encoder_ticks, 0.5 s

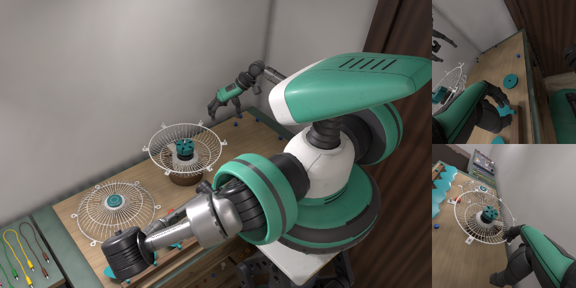R joints 43 40 -34 89 74 -75 -33, 531 -182 234, 0 1 -100, 52 85 1, 78, tips 15 0 124, 23 93 125, 6 93 125, -10 40 65, -22 39 59. L joints 46 56 -91 130 32 -43 24, 265 40 89, -1 -1 -100, -47 88 -1, 20, tips 15 -29 124, 23 -64 126, 6 -65 125, -10 -40 66, -22 -39 60. Torso joints 399. Base. Camera -349 637 1159, 56 -49 -67, -64 -77 4
2540,2503,1667,3060,2888,1195,1677,78,15,0,124,23,93,125,6,93,125,-10,40,65,-22,39,59,2574,2686,1012,3522,2411,1564,2321,20,15,-29,124,23,-64,126,6,-65,125,-10,-40,66,-22,-39,60,399,0,0,2048

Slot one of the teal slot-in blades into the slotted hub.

2531,2528,1686,3045,2921,1182,1630,78,15,0,124,23,93,125,6,94,125,-10,40,65,-22,39,59,2567,2680,1012,3519,2398,1562,2327,20,15,-29,124,23,-64,126,6,-65,125,-10,-40,66,-21,-39,60,399,0,0,2048
